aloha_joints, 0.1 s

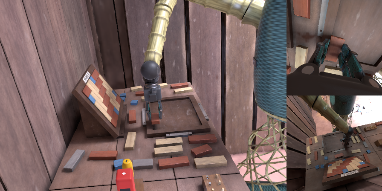R joints 115 15 42 111 -75 -46 -23, 634 4 79, -1 -1 -100, -97 -22 1, 39. Torso joints 660. Base. Camera 408 971 642, 25 -87 -42, -97 -23 -10
[2.014, 0.258, 0.738, 1.943, -1.317, -0.797, -0.407, 0.34, 0.660, 0.000, 0.000, 0.000]

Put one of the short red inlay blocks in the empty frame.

[2.006, 0.253, 0.740, 1.940, -1.324, -0.791, -0.414, 0.26, 0.661, 0.000, 0.000, 0.001]
